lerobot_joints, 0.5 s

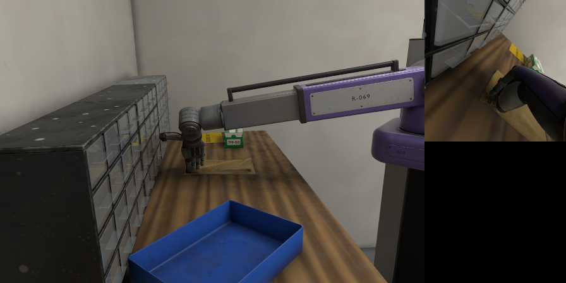R joints 54 82 191 -41 -78 89, 364 -635 21, -4 -4 -100, -71 -71 5, 0, tips 15 40 123, 21 54 121, 4 50 124, -12 48 120, -28 50 106. Torso joints 673. Camera 1093 163 423, -70 -66 -28, -68 73 -3
{"j1.pos": 54.1, "j2.pos": 81.6, "j3.pos": 190.6, "j4.pos": -40.7, "j5.pos": -77.7, "j6.pos": 88.6, "grip.pos": 0, "thumb_x.pos": 15.4, "thumb_y.pos": 40.0, "thumb_z.pos": 123.2, "index_x.pos": 21.1, "index_y.pos": 53.8, "index_z.pos": 120.6, "middle_x.pos": 3.9, "middle_y.pos": 49.6, "middle_z.pos": 124.3, "ring_x.pos": -12.4, "ring_y.pos": 47.8, "ring_z.pos": 119.7, "little_x.pos": -28.2, "little_y.pos": 49.8, "little_z.pos": 106.0, "t1.pos": 672.9}

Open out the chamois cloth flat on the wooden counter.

{"j1.pos": 54.1, "j2.pos": 81.7, "j3.pos": 190.6, "j4.pos": -40.7, "j5.pos": -77.7, "j6.pos": 88.5, "grip.pos": 42, "thumb_x.pos": 14.5, "thumb_y.pos": 20.2, "thumb_z.pos": 121.5, "index_x.pos": 21.2, "index_y.pos": 74.8, "index_z.pos": 122.6, "middle_x.pos": 3.7, "middle_y.pos": 74.8, "middle_z.pos": 122.6, "ring_x.pos": -12.3, "ring_y.pos": 72.4, "ring_z.pos": 119.7, "little_x.pos": -28.7, "little_y.pos": 74.9, "little_z.pos": 107.6, "t1.pos": 672.9}
